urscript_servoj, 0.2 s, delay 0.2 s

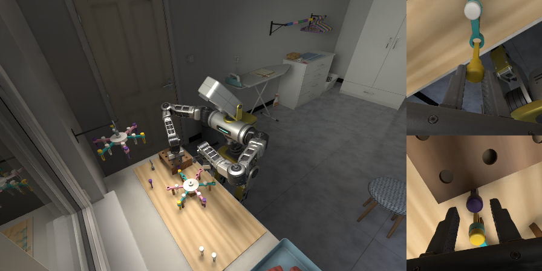R joints 98 61 -118 126 -99 71 -7, 340 -235 113, 0 0 -100, -96 29 0, 42. L joints 91 18 -96 122 98 -94 -133, 262 53 178, -14 20 -97, -83 -56 0, 22. Torso joints 451. Base. Camera 855 687 1113, -52 -62 -59, -74 67 -6
servoj([1.7172, 1.0605, -2.0592, 2.1981, -1.7289, 1.2406, -0.1260]) # right
rq_move(158) # right
servoj([1.5944, 0.3125, -1.6802, 2.1221, 1.7184, -1.6366, -2.3128]) # left
rq_move(204) # left
set_torso([0.451])
set_base([0.000, 0.000, 0.0000])

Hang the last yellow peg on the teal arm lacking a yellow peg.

servoj([1.6844, 1.0505, -2.0704, 2.1844, -1.7619, 1.2145, -0.1176]) # right
servoj([1.5442, 0.3070, -1.7334, 2.1078, 1.6434, -1.6060, -2.3154]) # left
rq_move(223) # left
set_base([0.000, 0.000, 0.0001])
